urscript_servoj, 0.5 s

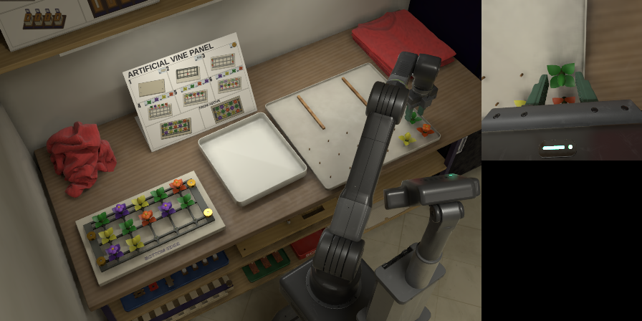R joints 57 60 44 0 75 -51, 377 -613 45, 0 0 -100, -11 -99 0, 44. Torso joints 411. Base. Camera -438 561 1520, 53 -30 -79, -55 -84 -5
servoj([0.9976, 1.0503, 0.7744, 0.0004, 1.3142, -0.8916])
rq_move(153)
set_torso([0.411])
set_base([0.000, 0.000, 0.0000])

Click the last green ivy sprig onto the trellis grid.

servoj([0.9989, 1.0547, 0.7715, 0.0003, 1.3146, -0.8925])
rq_move(237)
set_base([0.000, 0.000, 0.0002])
